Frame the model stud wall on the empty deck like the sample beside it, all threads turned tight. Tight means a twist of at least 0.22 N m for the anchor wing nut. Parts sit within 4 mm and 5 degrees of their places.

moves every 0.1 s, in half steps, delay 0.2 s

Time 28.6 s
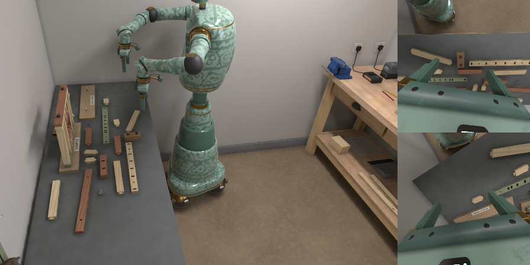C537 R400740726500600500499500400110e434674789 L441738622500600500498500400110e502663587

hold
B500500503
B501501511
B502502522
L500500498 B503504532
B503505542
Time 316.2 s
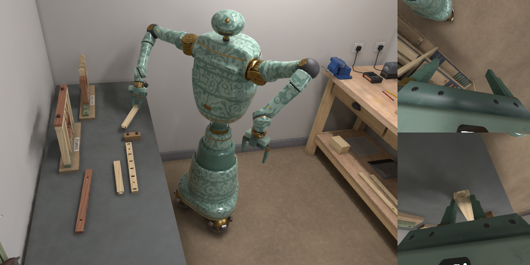C537 R419785683490591460596499473031e441691760 L580760550500600500575500434110e624651568

R497452504525552486500
R498456502524552482500
R496458499522552480500
R496460497520552477500
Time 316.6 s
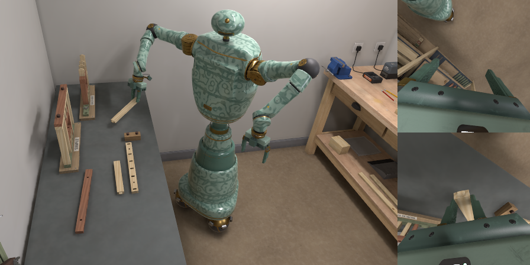C537 R418774684487598483578500438031e440690759 L580760550500600500575500434110e624651568

R497460495518552477500
R495462495515552474500
R493464493511552472500
R492464488509552471500
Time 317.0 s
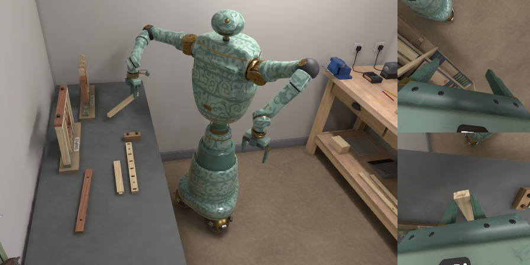C537 R417765684500600500549500413031e435690752 L580760550500600500575500434110e624651568

R490466486507550473500
R488466486505550472500e486490479
R489466484503552472500
R487466481499552471500
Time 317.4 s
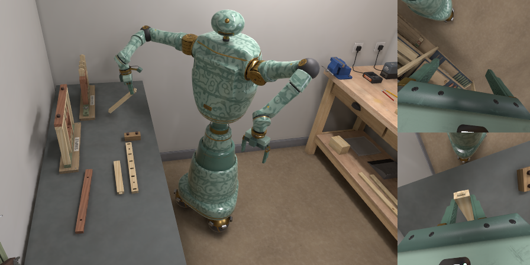C537 R415758681523597502512499401031e431690746 L580760549500600500575500434110e624651568

R487468481495552471500
R484468479493552472500
R482468476491552474500
R480468474488552475500
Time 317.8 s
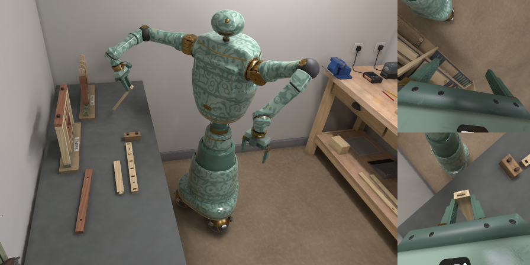C537 R412750677542590488472500404031e429689743 L580760549500600500575500434110e624651568

R476466473484552477500
R474466475482550478500
R478470478485542483500
R481476480486532487500
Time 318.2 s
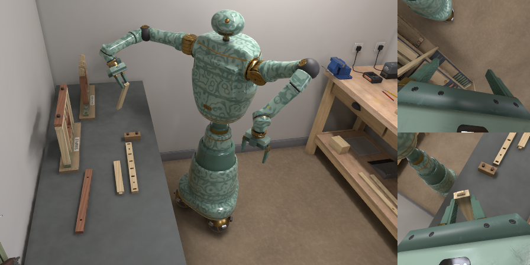C537 R407743672549578461438500422031e430689744 L580760549500600500575500434110e624651568

R483480483488528490500e508514514 Le502500500
R481478484488528490500e511520516 Le502500500
R481476484487530492500e511514516
R479474482485530493500e511510516 Le500502500
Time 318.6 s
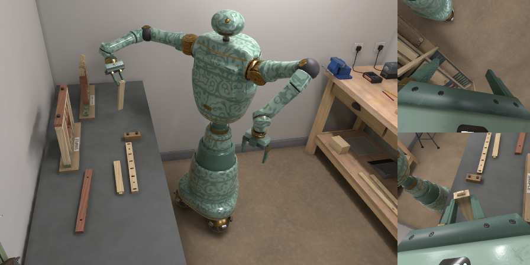C537 R402738667544569442421500439031e432690747 L580760549500600500575500434110e624651568

R479474482485528493500e512508514
R468464476481536491500e512502514
R455450465477542492500e508502512
R455452467483534495500e504518503
